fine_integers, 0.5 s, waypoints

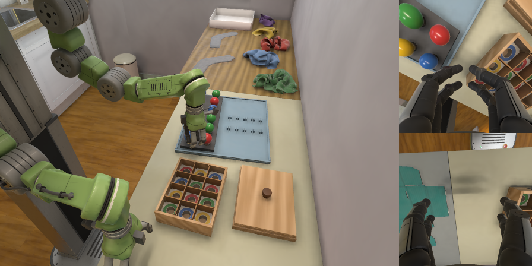R 459 -293 148, 0 0 -100, 0 100 0, 126, tips 18 -74 147, 18 74 147, -18 74 147, -18 -74 147. L 506 158 124, -1 0 -100, 56 -83 0, 11, tips 18 14 146, 18 -14 146, -18 -14 147, -18 14 146. Base. Camera 679 -495 784, -17 72 -67, 97 23 0
45908,-29323,14770,-6,-31401,-8,12610,1843,-7383,14668,1842,7364,14674,-1842,7364,14674,-1842,-7364,14674,50571,15787,12380,-29996,-9272,111,1133,1839,1368,14643,1842,-1365,14641,-1842,-1391,14660,-1842,1380,14645,0,0,0

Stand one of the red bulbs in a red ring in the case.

45928,-29339,14752,-3,-31409,-10,12610,1843,-7381,14668,1842,7362,14675,-1842,7362,14674,-1842,-7362,14675,52509,21713,11097,-26271,-17139,101,4204,1839,2898,14646,1842,-2884,14641,-1842,-2925,14660,-1842,2922,14645,6,-38,-1
